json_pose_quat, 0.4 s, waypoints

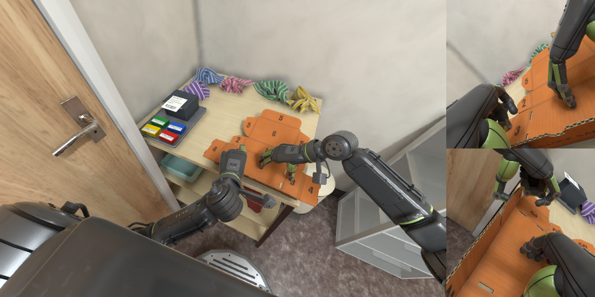R 449 -41 816, 2 2 -100, 14 99 2, 91, tips 15 -6 125, 21 100 125, 3 100 125, -12 101 121, -28 99 105. L 412 89 843, 47 9 -88, -87 -12 -48, 30, tips 15 -16 107, 16 -77 108, 6 -44 74, -10 -40 66, -21 -39 59. Base. Camera 89 26 1335, 59 22 -78, 35 -94 0
{"right": {"position": [0.449, -0.041, 0.816], "rotation": [0.007, 0.072, 0.997, 0.011], "gripper": 0.091, "thumb": [0.015, -0.006, 0.125], "index": [0.021, 0.100, 0.125], "middle": [0.003, 0.100, 0.125], "ring": [-0.012, 0.101, 0.121], "little": [-0.028, 0.099, 0.105]}, "left": {"position": [0.412, 0.089, 0.843], "rotation": [0.196, -0.733, 0.632, -0.155], "gripper": 0.030, "thumb": [0.015, -0.016, 0.107], "index": [0.016, -0.077, 0.108], "middle": [0.006, -0.044, 0.074], "ring": [-0.010, -0.040, 0.066], "little": [-0.021, -0.039, 0.059]}, "base": [0.000, 0.000, 0.000]}

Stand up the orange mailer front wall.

{"right": {"position": [0.446, -0.042, 0.800], "rotation": [-0.002, 0.071, 0.997, 0.000], "gripper": 0.094, "thumb": [0.018, -0.004, 0.125], "index": [0.021, 0.099, 0.126], "middle": [0.004, 0.107, 0.125], "ring": [-0.013, 0.102, 0.121], "little": [-0.027, 0.101, 0.104]}, "left": {"position": [0.443, 0.085, 0.847], "rotation": [0.214, -0.729, 0.628, -0.171], "gripper": 0.027, "thumb": [0.017, -0.018, 0.106], "index": [0.016, -0.077, 0.107]}}
